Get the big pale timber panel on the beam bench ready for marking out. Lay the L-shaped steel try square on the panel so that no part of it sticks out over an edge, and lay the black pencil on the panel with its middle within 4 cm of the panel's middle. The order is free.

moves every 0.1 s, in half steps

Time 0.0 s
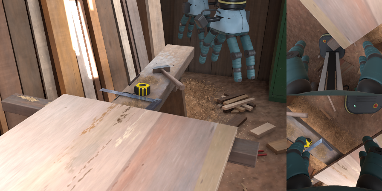C526 R538585532500600500544500410112t519434631i519566631m481566631r481434631e574482579 L543575441500600500456500590112t519566631i519434631m481434631r481566631e591528382

R503498499 L503498499
R503504499 L503504499
R503516499e497518501 L503516499e499518502
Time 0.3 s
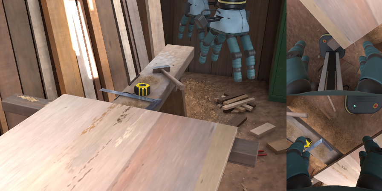C526 R538586532500600500544500410112t519434631i519566631m481566631r481434631e574482579 L543576441500600500456500590112t519566631i519434631m481434631r481566631e591528382

R503534499e497536501 L503534499e500534500
R503550499e496550500 L503550499e500548500
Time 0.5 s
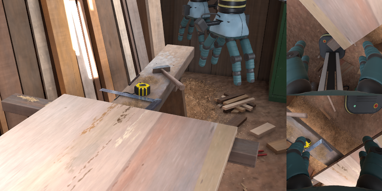C526 R538588532501600500544500410112t519434631i519566631m481566631r481434631e574485579 L543578441500600500456500590112t519566631i519434631m481434631r481566631e591531382

R503558499e493556501 L503558499e500554500
R503556499e493556501 L503558499e500554500
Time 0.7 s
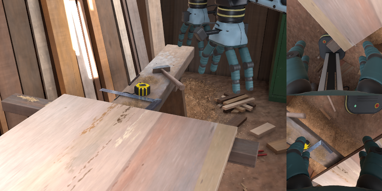C526 R538594532501600500544500410112t519434631i519566631m481566631r481434631e573490579 L543584441500600500456500590112t519566631i519434631m481434631r481566631e591536382

R503548499e497552501 L503550499e500550500
R503544499e500548500 L503544499e500548500
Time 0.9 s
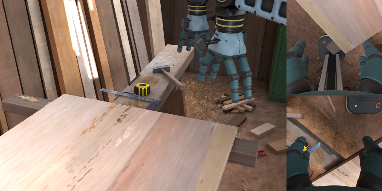C526 R538599532501600500544500410112t519434631i519566631m481566631r481434631e573495579 L543589441500600500456500590112t519566631i519434631m481434631r481566631e591541382

R503546499e500550500 L503546499e500548500
R503546499e502550501 L503546499e499550502
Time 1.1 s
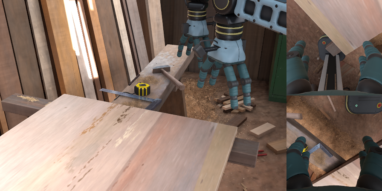C526 R538603532500600500544500410112t519434631i519566631m481566631r481434631e573499579 L543593441500600500456500590112t519566631i519434631m481434631r481566631e591545382

R503536499e509546500 L503536499e499546502
R503520499 L503520499
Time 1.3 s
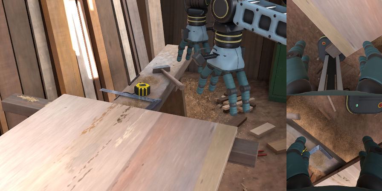C526 R538607532501600500544500410112t519434631i519566631m481566631r481434631e573503579 L543597441500600500456500590112t519566631i519434631m481434631r481566631e591549382

R503506499
hold
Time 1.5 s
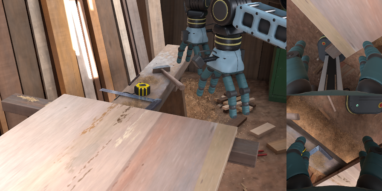C526 R538608532500600500544500410112t519434631i519566631m481566631r481434631e574505579 L543598441500600500456500590112t519566631i519434631m481434631r481566631e591551382

hold
hold
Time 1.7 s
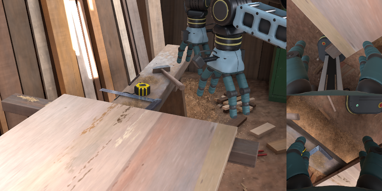C526 R538608532501600500544500410112t519434631i519566631m481566631r481434631e574505579 L543598441500600500456500590112t519566631i519434631m481434631r481566631e591551382

R485508499500492500500t500504500i500496500m500496500r500504500
R466518496500482500500t500512500i500488500m500488500r500512500
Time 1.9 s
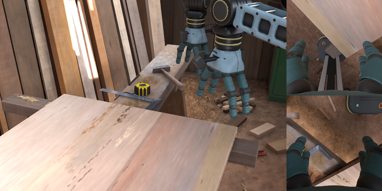C526 R536608532501600500547500412112t519436631i519564631m481564631r481436631e573505580 L543598441500600500456500590112t519566631i519434631m481434631r481566631e591551382

R442530495500472500500
R427538493499466502500t500511500i500489500m500489500r500511500
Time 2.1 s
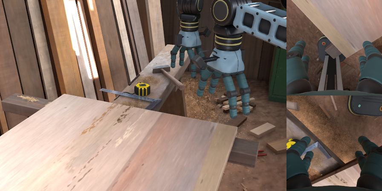C526 R531611531501600500555499416094t519445631i519555632m481555632r481445632e569510581 L543598441500600500456500590112t519566631i519434631m481434631r481566631e591551382

R419542492499462502500t500511499i500490499m500490499r500510499
R417546491501458503500t500511500i500489500m500489500r500511500
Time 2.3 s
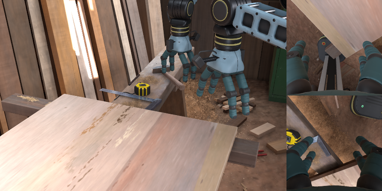C526 R523616530501600500565499424083t519451631i519550631m481550631r481450631e564518582 L543598441500600500456500590112t519566631i519434631m481434631r481566631e591551382

R417550491501458503500t500511500i500489500m500489500r500511500
R418552493500458504500t500512500i500488500m500488500r500512500
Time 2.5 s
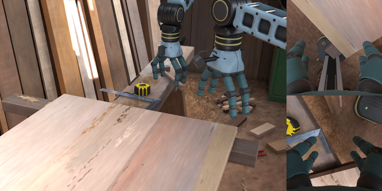C526 R515620529501600500575499433070t519458631i519544631m481544631r481456631e560530583 L543598441500600500456500590112t519566631i519434631m481434631r481566631e591551382

R425554497501462503500t500512500i500489500m500489500r500511500
R436554498501466503500t500510500i500489500m500489500r500511500
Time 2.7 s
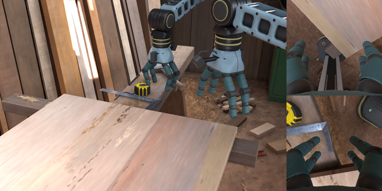C526 R508625529501600499582499443056t519466631i519537631m481537631r481463631e559547584 L543598441500600500456500590112t519566631i519434631m481434631r481566631e591551382

R453550496501470503500t500505500i500495500m500495500r500505500
R468542492501476503500t500503500i500495500m500495500r500505500
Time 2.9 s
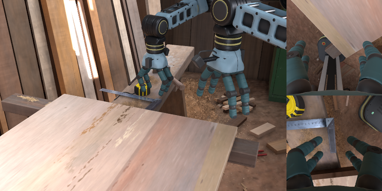C526 R504630529501600499587499450049t519469631i519534631m481534631r481466631e559560581 L543598441500600500456500590112t519566631i519434631m481434631r481566631e591551382

R483524493501484503500t500503499i500496499m500496499r500504499
R493510496t500509498i500487497m500487497r500513497
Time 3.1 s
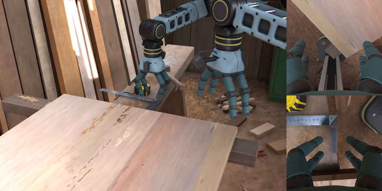C526 R502632528501600500589499454045t519470631i519531631m481531631r481469631e559564579 L543598441500600500456500590112t519566631i519434631m481434631r481566631e591551382

Rt500503499i500495499m500495499r500505499
Rt500498501i500500501m500500501r500500501
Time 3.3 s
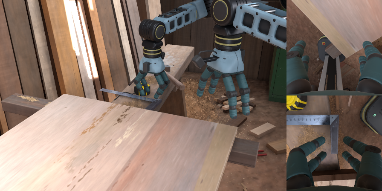C526 R502632528501600500589499455035t519474630i519526630m481526630r481474630e559564579 L543598441500600500456500590112t519566631i519434631m481434631r481566631e591551382

Ri500504501m500504501r500496501
hold
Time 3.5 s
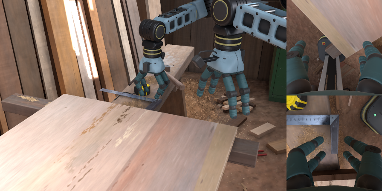C526 R502632528500600500589500455042t519470631i519529631m481529631r481471631e559564579 L543598441500600500456500590112t519566631i519434631m481434631r481566631e591551382

hold
Ri500501500m500501500
R504496500
hold
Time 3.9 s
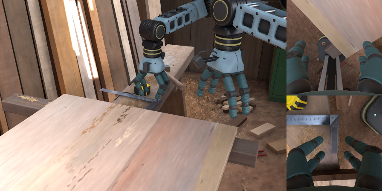C526 R502632528500600500589500455043t519470631i519530631m481530631r481470631e559564579 L543598441500600500456500590112t519566631i519434631m481434631r481566631e591551382

hold
hold
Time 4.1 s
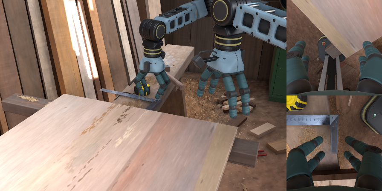C526 R502632528500600500589500455043t519470631i519530631m481530631r481470631e559564579 L543598441500600500456500590112t519566631i519434631m481434631r481566631e591551382

R503518499
R504540500
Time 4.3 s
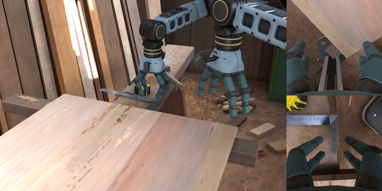C526 R502633529500600500589500455043t519470631i519530631m481530631r481470631e559564579 L543598441500600500456500590112t519566631i519434631m481434631r481566631e591551382

R505554498
R504554497
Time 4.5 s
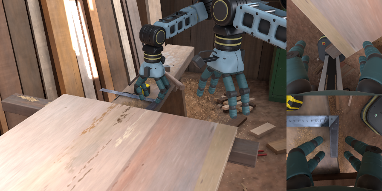C526 R503638529500600500589499455043t519470631i519530631m481530631r481470631e559567578 L543598441500600500456500590112t519566631i519434631m481434631r481566631e591551382

R504544497
R503530499
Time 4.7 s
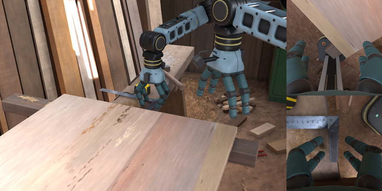C526 R503642528501600500589499455043t519470631i519530631m481530631r481470631e559569577 L543598441500600500456500590112t519566631i519434631m481434631r481566631e591551382

R503514499
hold
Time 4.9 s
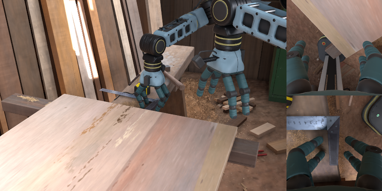C526 R503644528500600500589499455043t519470631i519530631m481530631r481470631e560570576 L543598441500600500456500590112t519566631i519434631m481434631r481566631e591551382

hold
hold
Rt500505500i500495500m500495500r500505500
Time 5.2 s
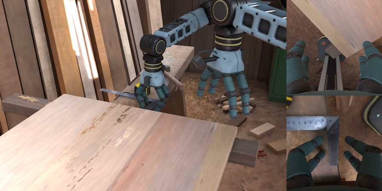C526 R503644528500600500589500455043t519470631i519530631m481530631r481470631e560570576 L543598441500600500456500590112t519566631i519434631m481434631r481566631e591551382

hold
Rt500506500
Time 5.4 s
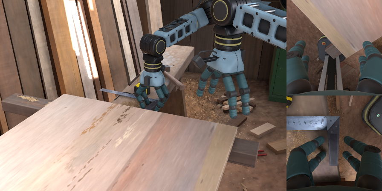C526 R503644528500600500589500455036t519474631i519526631m481526631r481474631e560570576 L543598441500600500456500590112t519566631i519434631m481434631r481566631e591551382

Rt500506500i500495500m500495500r500505500
Rt500506500i500495500m500495500r500505500
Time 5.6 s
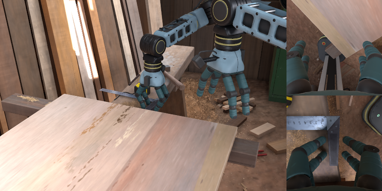C526 R503644528500600500589500455031t519477631i519524631m481524631r481476631e560570576 L543598441500600500456500590112t519566631i519434631m481434631r481566631e591551382

Rt500506500
Rt500506499i500496500m500496500r500504500
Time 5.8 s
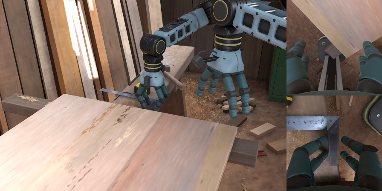C526 R503644528500600500589500455025t519480631i519521631m481521631r481479631e560570576 L543598441500600500456500590112t519566631i519434631m481434631r481566631e591551382

Rt500506499i500496500m500496500r500504500
Rt500501500i500496500m500496500r500504500
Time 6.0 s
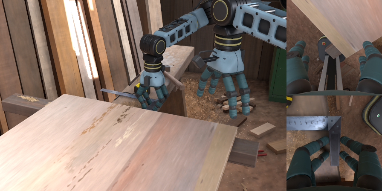C526 R503644528500600500589500455020t519483631i519520631m481520631r481481631e560570576 L543598441500600500456500590112t519566631i519434631m481434631r481566631e591551382

Rt500499500i500496500m500496500r500504500
Ri500501500m500501500r500504500
Rt500501500i500499500m500499500r500501500
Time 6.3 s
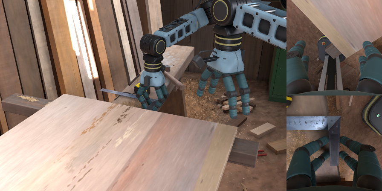C526 R503644528500600500589500455022t519482631i519519631m481519631r481482631e560570576 L543598441500600500456500590112t519566631i519434631m481434631r481566631e591551382

Rt500513495i500482493m500482493r500517493
Rt500523489i500466482m500466482r500532482
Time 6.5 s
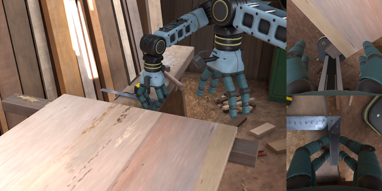C526 R503644528500600500589500455017t519484630i519517631m481517631r481484631e560570576 L543598441500600500456500590112t519566631i519434631m481434631r481566631e591551382

Rt500529484i500458472m500458472r500541472
Rt500527485m500460473
Ri500460473r500539473
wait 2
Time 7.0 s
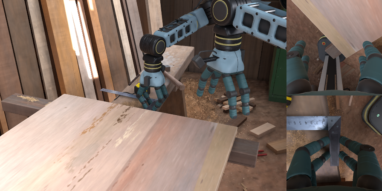C526 R503645528500600500589499455015t519485630i519517631m481516631r481485630e560570576 L543598441500600500456500590112t519566631i519434631m481434631r481566631e591551382

R503480499
R503458499
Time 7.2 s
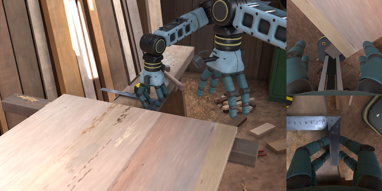C526 R503643528500600499589499455015t519485630i519517631m481516631r481485630e560570576 L543598441500600500456500590112t519566631i519434631m481434631r481566631e591551382

R501430498
R499410493
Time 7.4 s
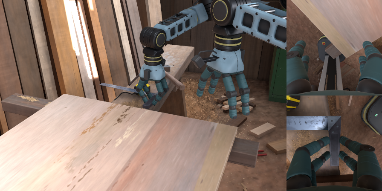C526 R503636528500600500589500455015t519485630i519517631m481516631r481485630e559567578 L543598441500600500456500590112t519566631i519434631m481434631r481566631e591551382

R494396477502498501500
R486396454
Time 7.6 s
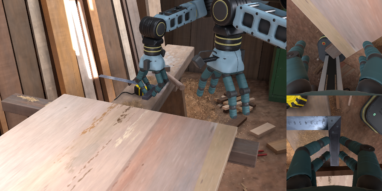C526 R502627526500600500589500455015t519485630i519517631m481516631r481485630e558564578 L543598441500600500456500590112t519566631i519434631m481434631r481566631e591551382

R477418427500496500500
R468444405500496500500
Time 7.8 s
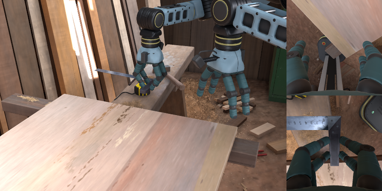C526 R500620519500600500590500456015t519485630i519517631m481516631r481485630e555567575 L543598441500600500456500590112t519566631i519434631m481434631r481566631e591551382

R463470388500494500500
R461484380
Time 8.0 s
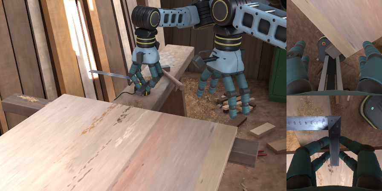C526 R496618509501600500591499458015t519485630i519516631m481516631r481485630e550572566 L543598441500600500456500590112t519566631i519434631m481434631r481566631e591551382

R462492379499494502500
R463494380
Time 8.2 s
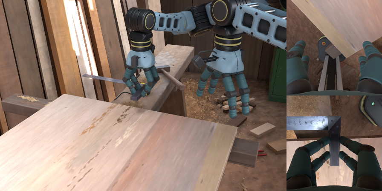C526 R492617498501600500591499459015t519485630i519516631m481516631r481485630e544576556 L543598441500600500456500590112t519566631i519434631m481434631r481566631e591551382

R463496381499496502500
R463500384501496503500
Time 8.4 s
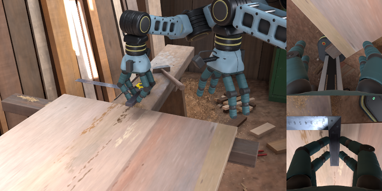C526 R489617487501600500592499460015t519485630i519516631m481516631r481485630e540577545 L543598441500600500456500590112t519566631i519434631m481434631r481566631e591551382

R468516398501494503500
R474534416
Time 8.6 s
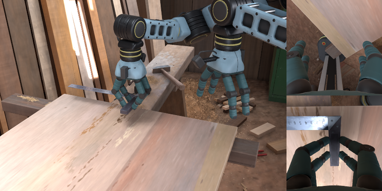C526 R486619478501600501592499462015t519485630i519516631m481516631r481485630e537576535 L543598441500600500456500590112t519566631i519434631m481434631r481566631e591551382

R484550449
R493554474
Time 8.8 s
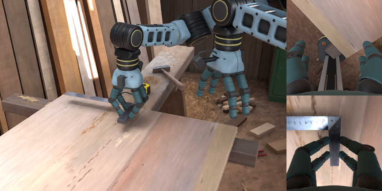C526 R484623473501600501593500462015t519485630i519516631m481516631r481485630e536576529 L543598441500600500456500590112t519566631i519434631m481434631r481566631e591551382

R499548493
R503534499
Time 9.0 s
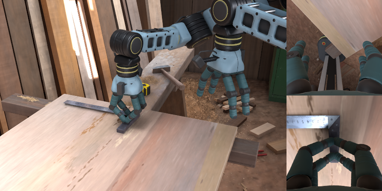C526 R484628473500600500593500462000t519495626i519504626m481505626r481496626e537577528 L543598441500600500456500590112t519566631i519434631m481434631r481566631e591551382

R502520501t500518490i500472480m500471479r500528480
R502512501
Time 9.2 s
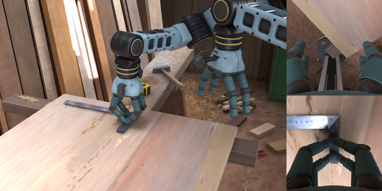C526 R484628473500600500593500462000t519495626i519504626m481505626r481496626e537577528 L543598441500600500456500590112t519566631i519434631m481434631r481566631e591551382

Rt500494505i500505505m500505505r500495505
Rt500495505
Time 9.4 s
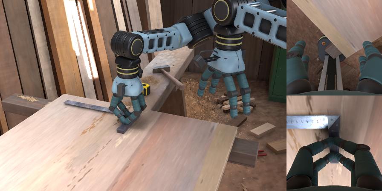C526 R484627473499600500593501462000t519493628i519505627m481506628r481494628e537577527 L543598441500600500456500590112t519566631i519434631m481434631r481566631e591551382

R500500500m500504504
Rt500499503i500501503m500501503r500499503
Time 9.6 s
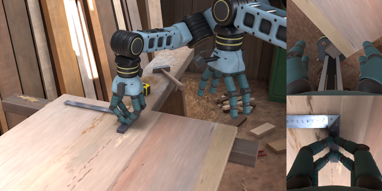C526 R484627472499600500593501462000t519492630i519507629m481508629r481493630e537577527 L543598441500600500456500590112t519566631i519434631m481434631r481566631e591551382

Rt500501502i500499502m500499502r500501502
Rt500502501i500498501m500498501r500502501
